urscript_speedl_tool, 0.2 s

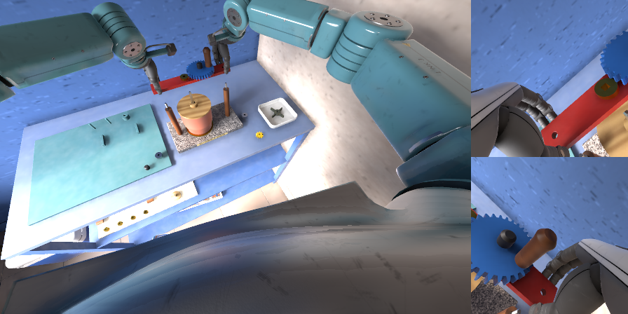R -46 363 572, 0 100 -1, -46 1 89, 37, tips 15 20 124, 23 73 125, 7 73 125. L -260 361 464, 0 100 -1, 46 -1 -89, 37, tips 15 -21 124, 24 -73 125, 6 -74 125. Base. Camera 624, 0 88 47, 100 0 0

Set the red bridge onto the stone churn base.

speedl(in_tool([0.001, 0.066, 0.052, 0.00, 0.00, 0.00]), a=5) # right
rq_move(195) # right
set_thumb([0.000, 0.000, 0.000]) # right
set_index([0.000, 0.000, 0.000]) # right
set_middle([0.000, 0.000, 0.000]) # right
speedl(in_tool([-0.001, -0.062, 0.052, 0.00, 0.00, 0.00]), a=5) # left
rq_move(195) # left
set_thumb([0.000, 0.000, 0.000]) # left
set_index([0.000, 0.000, 0.000]) # left
set_middle([0.000, 0.000, 0.000]) # left
set_base([0.000, 0.000, 0.00])
